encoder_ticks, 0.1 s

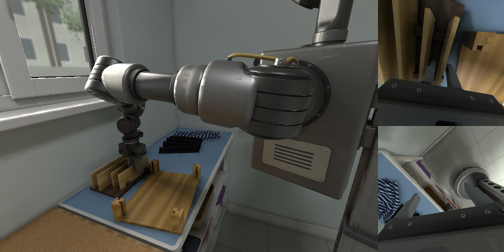R joints 135 64 -132 124 -79 15 55, 399 -437 211, 0 0 -100, -100 0 0, 110. L joints 97 20 -124 72 -61 16 -105, 619 250 56, 0 0 -100, -93 -36 0, 26. Torso joints 705. Base. Camera -36 549 456, 68 -67 -29, -70 -71 -2
3583,2773,548,3464,1145,2217,2675,110,3155,2277,632,2870,1350,2229,859,26,705,0,0,2048

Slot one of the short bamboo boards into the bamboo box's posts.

3583,2773,548,3464,1145,2217,2676,110,3152,2277,632,2870,1353,2226,859,26,705,0,0,2048
